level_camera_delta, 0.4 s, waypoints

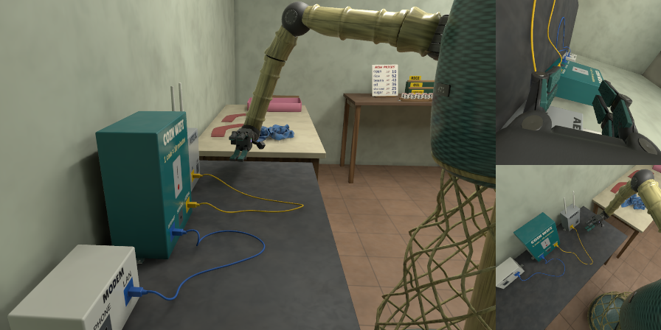R -42 362 1235, -22 1 -98, 0 -100 -1, 67. Base. Camera 502, 0 33 95, 100 0 0

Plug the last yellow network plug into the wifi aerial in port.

done
